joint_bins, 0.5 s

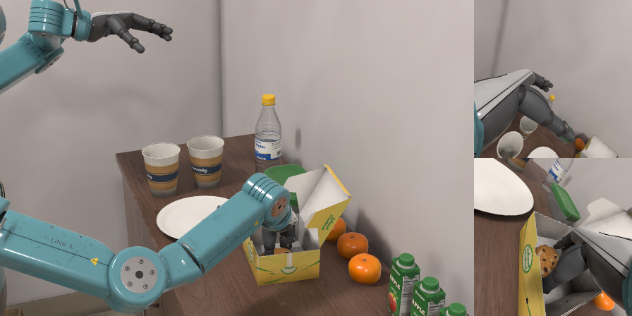R joints 72 20 -41 64 60 -69 -21, 686 -140 15, 2 2 -100, 70 71 2, 66, tips 15 -10 124, 15 99 126, 6 44 73. L joints 106 53 -51 138 48 -97 142, 522 177 392, 70 -61 -36, -67 -74 -3, 96, tips 15 12 123, 21 -106 124, 4 -106 125. Torso joints 191. Camera 230 -1253 799, 28 86 -43, 95 -32 -1

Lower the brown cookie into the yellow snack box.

145 130 132 137 131 106 139 180 128 128 128 128 128 128 128 128 128 128 128 128 128 128 128 128 255 128 128 128 128 128 128 128 128 128 128
